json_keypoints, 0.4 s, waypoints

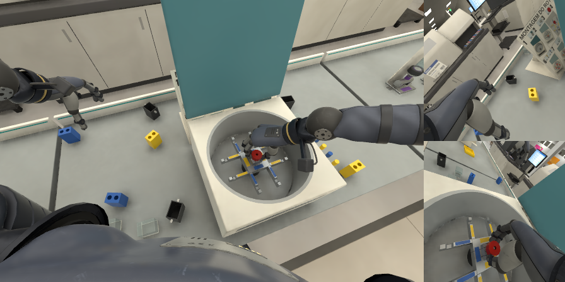R 401 -70 159, -1 0 -100, 16 99 0, 25, tips 12 27 124, 24 65 124, 7 68 125, -10 43 56, -22 42 51. L 379 421 278, 0 1 -100, -99 -15 0, 86, tips 15 4 125, 24 -97 125, 6 -97 126, -10 -40 66, -22 -39 60. Base. Camera 117 14 666, 52 11 -85, 21 -98 0
{"right": {"points": [402.2, -70.3, 278.9, 397.4, -91.9, 158.9, 404.8, -47.7, 159.0], "thumb": [11.6, 26.8, 123.6], "index": [24.1, 65.3, 124.4], "middle": [6.9, 67.8, 125.3], "ring": [-10.0, 42.7, 55.9], "little": [-21.9, 42.3, 50.8]}, "left": {"points": [379.2, 420.0, 398.0, 326.6, 413.0, 278.0, 431.5, 428.6, 278.0], "thumb": [15.5, 4.1, 124.8], "index": [23.7, -96.7, 125.0], "middle": [6.4, -97.2, 125.7], "ring": [-10.0, -40.1, 65.9], "little": [-21.6, -39.5, 59.5]}, "base": [0.0, 0.0, 0.000]}

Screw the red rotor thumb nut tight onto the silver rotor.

{"right": {"points": [404.1, -70.5, 280.8, 400.8, -85.2, 160.8, 406.0, -55.5, 160.8], "thumb": [16.7, 38.2, 121.2], "index": [22.6, 60.8, 123.9], "middle": [5.9, 59.7, 122.8], "ring": [-10.1, 43.0, 55.8], "little": [-21.6, 42.3, 50.7]}, "left": {"points": [385.1, 420.2, 396.2, 336.4, 414.2, 276.2, 433.6, 427.7, 276.2], "thumb": [15.5, -1.4, 124.8], "index": [23.7, -88.2, 126.0], "middle": [6.4, -91.2, 125.7], "little": [-21.6, -39.6, 59.3]}, "base": [-0.1, 0.0, 0.000]}
